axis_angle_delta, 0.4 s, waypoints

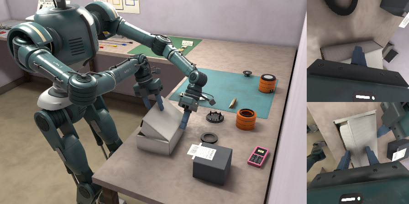R 435 8 127, 32 1 -95, 95 5 32, 46. L 553 23 59, -8 -59 -80, 4 -81 59, 0. Base. Camera 924 -888 738, -42 76 -49, 89 46 -5

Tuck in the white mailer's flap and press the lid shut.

right position: 1.4 0.0 -1.1; rotation: -0.05 1.00 0.02 7.6; gripper: 4.6
left position: -0.1 0.0 0.0; rotation: -0.06 0.83 -0.55 0.3; gripper: 0.0
base: 0.0 0.0 0.0
